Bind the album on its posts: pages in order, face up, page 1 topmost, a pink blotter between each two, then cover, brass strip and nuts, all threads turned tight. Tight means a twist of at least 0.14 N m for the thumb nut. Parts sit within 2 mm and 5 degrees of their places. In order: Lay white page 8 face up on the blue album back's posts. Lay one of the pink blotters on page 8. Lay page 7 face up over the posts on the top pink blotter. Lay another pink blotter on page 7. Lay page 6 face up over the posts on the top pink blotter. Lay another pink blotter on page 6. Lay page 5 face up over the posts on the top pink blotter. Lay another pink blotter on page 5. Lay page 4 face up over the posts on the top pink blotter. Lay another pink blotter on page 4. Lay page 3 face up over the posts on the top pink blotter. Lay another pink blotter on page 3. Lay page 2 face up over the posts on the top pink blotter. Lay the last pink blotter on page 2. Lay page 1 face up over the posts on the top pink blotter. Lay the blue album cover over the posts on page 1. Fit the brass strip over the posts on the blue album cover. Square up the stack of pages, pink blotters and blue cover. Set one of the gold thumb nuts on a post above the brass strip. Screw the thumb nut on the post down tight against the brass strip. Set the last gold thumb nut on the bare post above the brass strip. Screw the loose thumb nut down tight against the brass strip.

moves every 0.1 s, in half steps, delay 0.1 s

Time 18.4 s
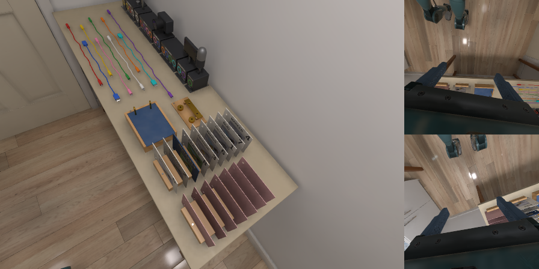C558 R473584216500600500458500591110e480539141 L414583272500600499459501591110e343532294

hold
R500494500 L500494500
R500480500e500482500 L500480500e500482500
R500464500e500464500 L500464500e500464500
R500458500e500456500 L500458500e500456500
R500462500e500460500 L500464500e500460500
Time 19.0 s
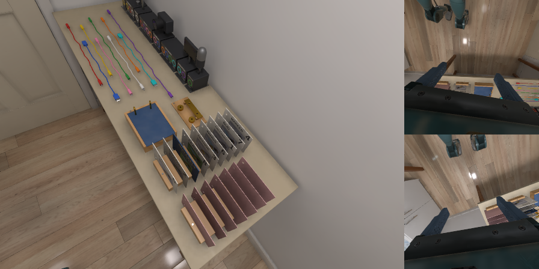C558 R473578216500600500458500591110e480535141 L414577272500600499459501591110e343528293

R500472500e501470498 L500474500e501470503
L500488500e501486503
Le500498500
hold
hold
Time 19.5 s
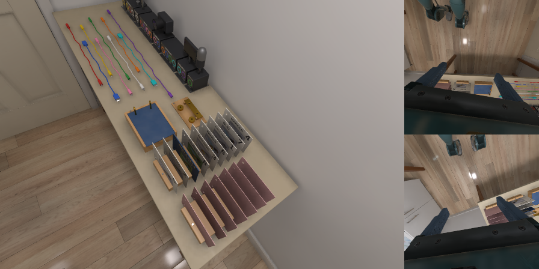C558 R473573216500600500458500591110e480529141 L414573272500600499459501591110e343522294

hold
B501500500
B505503503
B513508507
B522514512
B531519517
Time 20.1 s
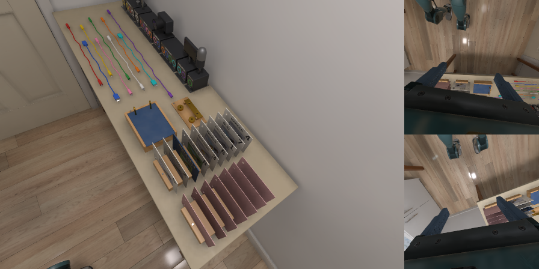C558 R474573219500600501457499591110e482529144 L415572274500600499458500591110e343522296

B538524521
B544528523
B549531526
B552533529
B555535530
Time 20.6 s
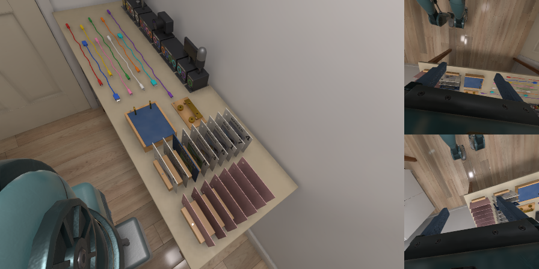C558 R484573248500600501450500587110e498529175 L421573299500600499451501587110e347522314

B556536530
B555536530
B553535530
B551532528
B546529525
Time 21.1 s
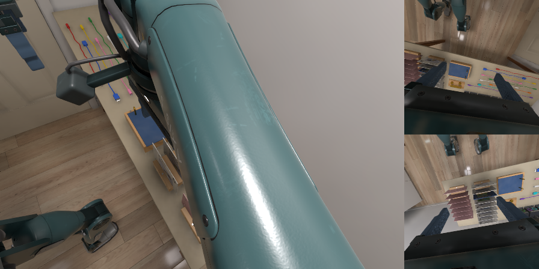C558 R494573291500600500440500580110e516529220 L425573334500600499441501581110e350522341

B541526522
B534522519
B526516515
B518511510
B510506505
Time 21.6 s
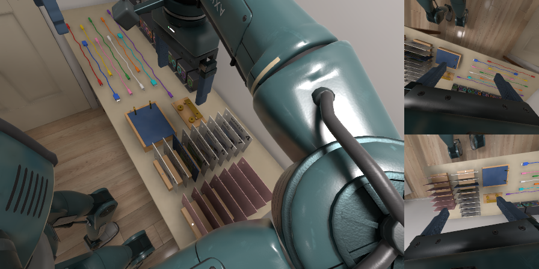C558 R498573322500600500434500575110e526529252 L425573359500600499435501576110e351522359

hold
hold
hold
hold
hold
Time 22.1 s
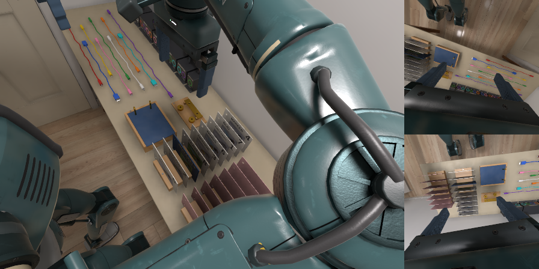C558 R498573325500600500434500575110e527529255 L425573361500600499434501575110e351522361

hold
hold
R504504498502502501460 L495502492494496501460
R508508495503506502460 L490506482488492504460
R514514490504510505460 L482510468477484507460
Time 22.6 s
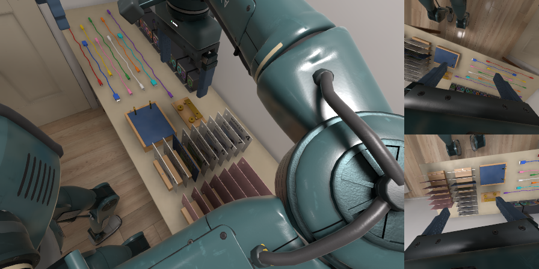C558 R499574325500600501434499575102e527529255 L425573360499600496433502574102e350522361

R518520485506516509460 L478514456469476509460
R523526481508520510460 L477514446460470511460
R525530478511522509460 L477510441454468514460
R525532478511524509460 L482508442451466514460
R524534477508524510464 L489504446450466512464
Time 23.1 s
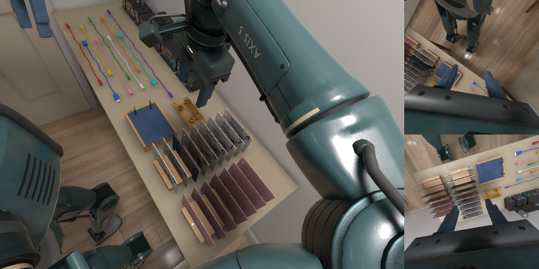C558 R504580320493599510449488585057e534534245 L419576346495592461416517551057e348529363

R524534477508524510500 L495502455450466512500
R521534478509524508500 L501500461450466512500e484550511
R521534478507524507500 L508498468452464513500
R521536478506526509500 L514498473453464511500
R519538477505526508500 L519500484454464509500e480544497
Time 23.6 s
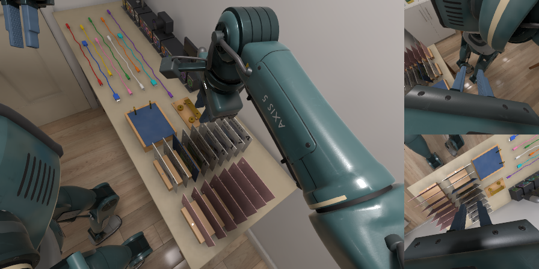C558 R511590314488597520471477593026e539541232 L419576335505564423403521510026e342543367

R518538478506526506500e506516457 L522502490454464509500e483502485
R516538477506526506500 L524506499454464509500e487480483
R516538477503526507500 L526510504454462509500e492480486
R517542480503526507500 L529516511454462509500e494488491
R515542483503526507500 L528522515456462510500
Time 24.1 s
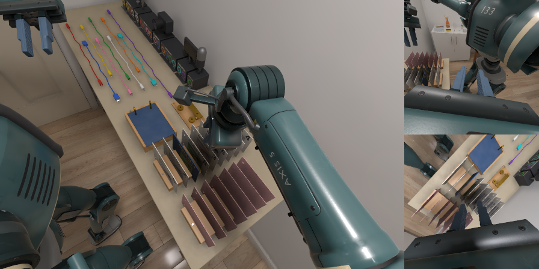C558 R516602307487595528500472596026e541548218 L427577335535523409406505466026e338545364

R513544482501526506500 L528528520456460510500
R514544485499526506500 L529532522458460511500
R515546488499526506500 L528540527458460511500
R512546491497526505500 L525548527457460513500
R510546495497526505500 L525552525457462513500
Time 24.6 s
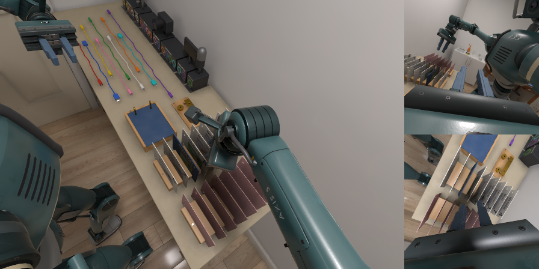C558 R520613304489595531523473593026e542553214 L434586341563494423424478439026e339547365

R511544497497526505500 L524558522457462513500
R511544502494526506500 L522564518457462513500
R507540507494526506500 L519566514457462513500
R504536509496526507500e503506518 L520568510454464514500
R502532513495524509500 L521568504454466514500
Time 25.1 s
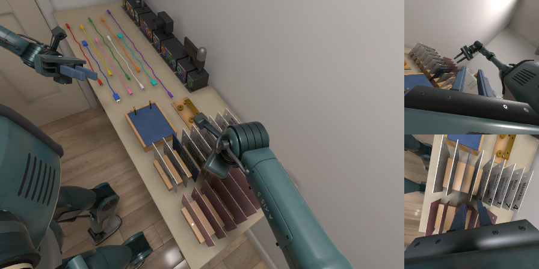C558 R522625304491595529547479585026e543558215 L441603346588478457453441434026e340559368

R499526513494524510500 L525568497452466513500
R495522516495526511500 L529568492450468512500
R492518516498526511500 L533564485449470513500
R491514515497524512500 L536562480449472513500
R491510515497522512500 L540560473449472513500
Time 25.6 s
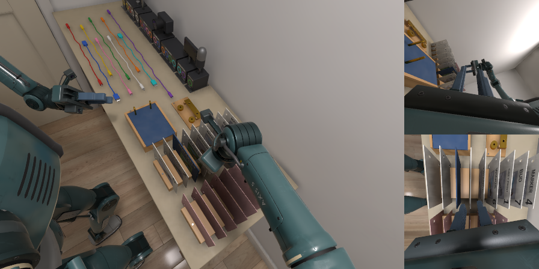C558 R521631308488595527568488572026e543560221 L449622345598478497479411460026e343581369

R489506514499522513500 L542558470448474515500
R488504512499520513500 L543548465452478513500
R491502511498518511500 L538540465459484513500
R495500509499512509500 L528528473470490510500
R495500504500506504500 L518514483482494506500
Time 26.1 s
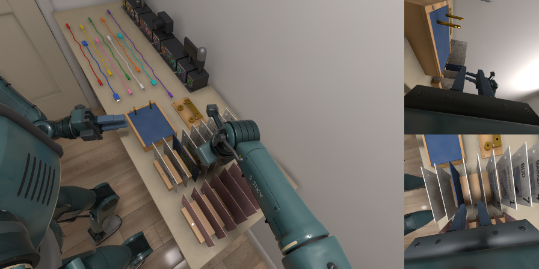C558 R518633312481594528582499558026e543562225 L460636335597495524495400502026e348607359

L508506491
L501502498497500501500
R500500500500500500500 L499502502499500502500
hold
hold
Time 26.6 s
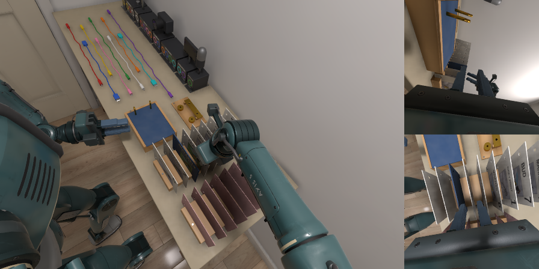C558 R518633312481594528582500557026e543562225 L461637334597498525496400506026e349609358

R500504500
R500512500
R499524502
R498532503
R499534506e500512512
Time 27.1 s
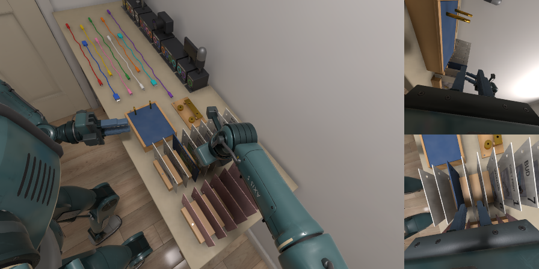C558 R518636312481594528582500557026e543564225 L461637334597498525496400506026e349609358

R498534503e500508512
R499524502
R499514502
R499508502
hold
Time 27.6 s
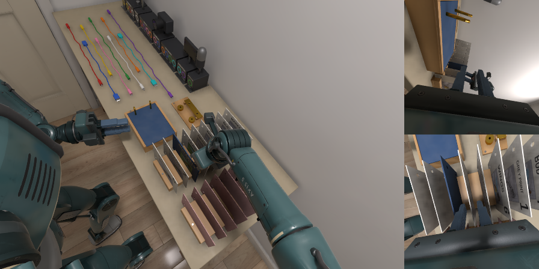C558 R517643313481594528582500557026e543566228 L461637334597498525496400506026e349609358

hold
R501500498499500502474
hold
R500500500
hold
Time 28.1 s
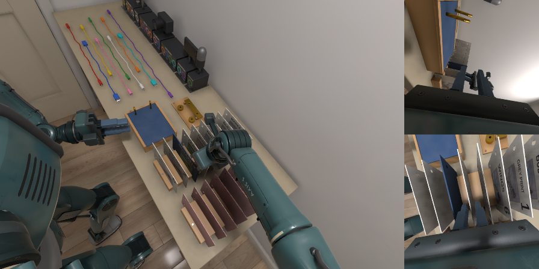C558 R517643313480594528582500557012e543566228 L461637334597498525496400506026e349609358

hold
hold
hold
hold
R500486500 L500498500501500498500
R500468500 L500498500502500497500
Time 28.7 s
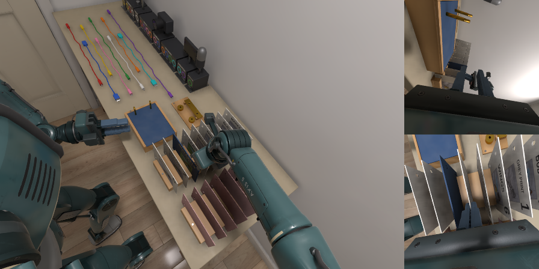C558 R517643313481594528583500556001e543566228 L461637334597498525496400506026e349609358

R500440500 L501496498505500491500
R500418500 L502492497511498486500
R499404502 L503488495518498478500
R499400502 L503486495521500473500
R493408503499500502500e496458495 L501484494521500473500
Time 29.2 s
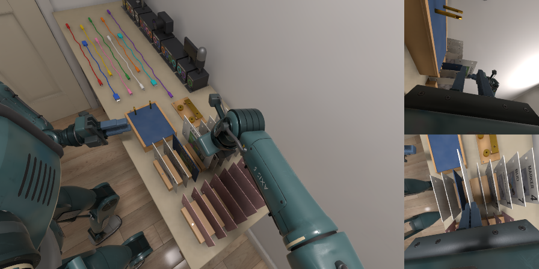C558 R517620313481594528582500557001e543557225 L462634334595479524480402493026e351614356

R487420506496500507500e495462509 L503484492521498473500
R472446515492500514500e496478530 L503486492522498471500
R454470525486500522500e496492549 L501486494522500471500
R442488530483500527500 L500486493521500473500
R437496534482500529500 L501486491521500473500
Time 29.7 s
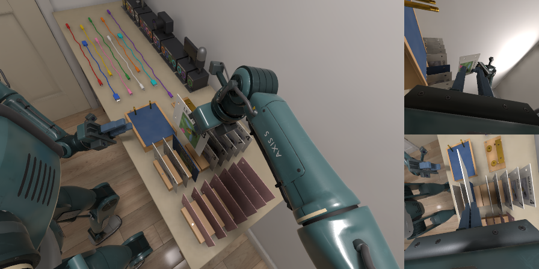C558 R509607317469593520581515556001e542551230 L462630332586453519458413474026e356619354

R435498533480500528500 L499486490521500473500
R435498533479500530500 L500486493521498473500
R435496533481500531500 L500488493517498476500
R437496534482500529500 L499492494514500481500
R441496531483500527500 L499494497509500489500
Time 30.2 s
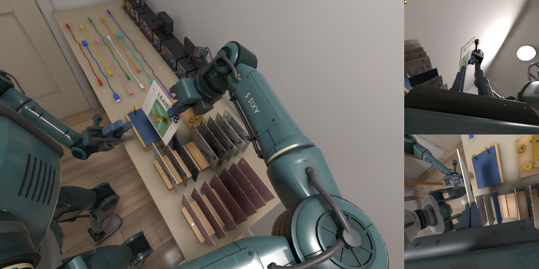C558 R491606326444583503573547550001e539556249 L462627329572431508439432459026e363624351

R445498527484500526500 L503496499505500496500
R461498521488500519500 L509490501e510498506
R478498512494500510500 L516484501e512498507
R490498505 L525474501e512500507
L534466502e513502506
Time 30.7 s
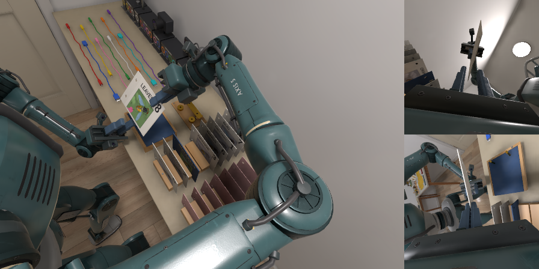C558 R480605332431572494563564544001e534562261 L464624329569428506437436456026e366625352

L528470503e511500505
L518482502e508500503
L507492500e504500500
Le502500501
hold
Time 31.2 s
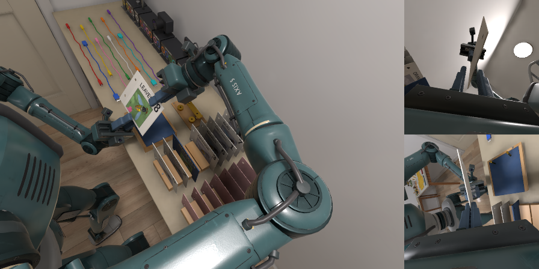C558 R480605332431572494563564544001e534562261 L470618330569428506437436457026e369625353

L500500500500500500474
hold
hold
hold
hold
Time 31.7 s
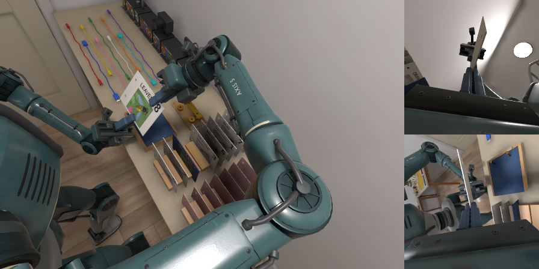C558 R480605332431572494563564544001e534562261 L469618330569428506437436457001e369625353

hold
hold
hold
R500500500499500502525
hold
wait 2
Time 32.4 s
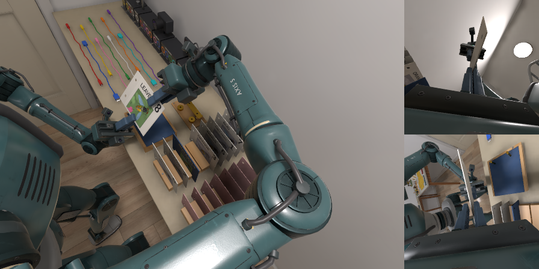C558 R480605332431572494563564544017e534562261 L470618330569428506437436457001e369625353

hold
hold
R509490501 L496506500499500502500
R525474501 L490516501498500503500
R529470502 L489522503493500507500
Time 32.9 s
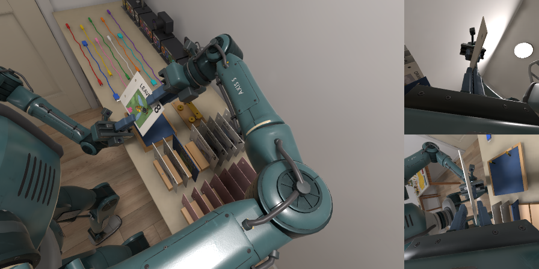C558 R481604332431572494563565544026e534562261 L469619330570429506437435457001e368625353

R521480501 L497522505486500515500
R509490501 L505522508482500522500
L508524510481500523500
R497502501 L506528509480500525500
R492508502499500497500 L506528509479500527500e481488505
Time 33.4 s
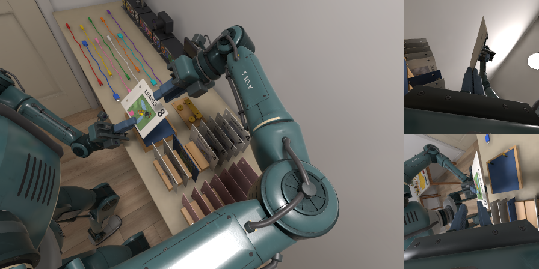C558 R485600332431572494563564544026e534560260 L469626332581443516450420468001e364624352

R479518508500500496500 L508526510479500527500
R461532514503500492500 L508526510479500527500
R446548519504498490500e484500526 L506528509479502527500
R434556523505498489500e478506536 L505528508479502527500
R429558527504498486500e471510543 L505528508479500527500
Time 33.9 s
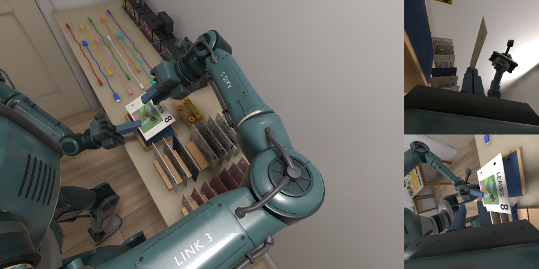C558 R475609335435576495566559546026e531560265 L471633334592470524473405487001e359621353

R430560525504498486500e466508547 L505530508481500526500
R433558525506498487500 L505526508483500524500
R436556524505498489500 L504520505483500520500
R446546519504498490500 L501514503489500514500
R464530513503498492500 L501508503496500507500
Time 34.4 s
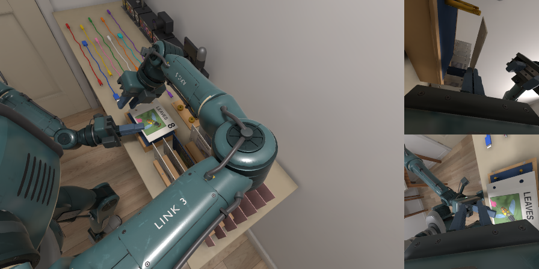C558 R456625342445583496571550549026e522564277 L472640336596495526494400504001e355619353

R481514507502500497500
R493506503 L500500500500500500500
L500500500
hold
hold
R507498488501498503500 L497500505
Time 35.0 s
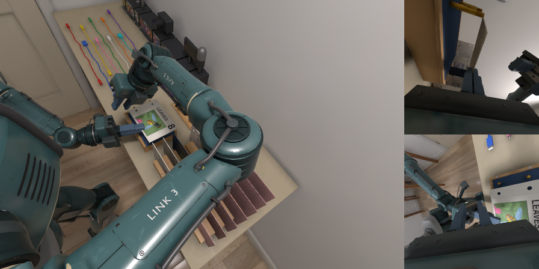C558 R453628343447585497573547550026e518565281 L472641336597498526496400506001e355618353

R517498476501498506500 L493500512
R533498454505496510500 L491500515500502500500
R543498437507492516500 L491502515
R551496426506490520500 L489504517
R553494422506490525500 L491506515
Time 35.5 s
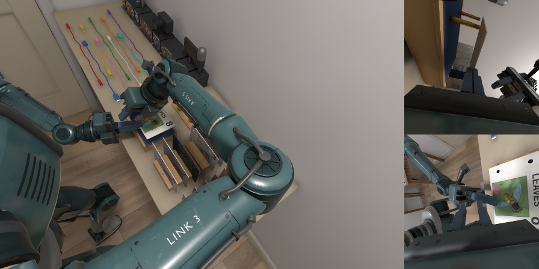C558 R462627330437578498564553556026e531569265 L470641340597497525496400506001e353615356

R555494419508490526500 L494512510
R555494419507492523500 L498514503
R556496421507494519500 L500510500500502500500
R556498421508496514500e522508408 L500506500
R558502421506498506500
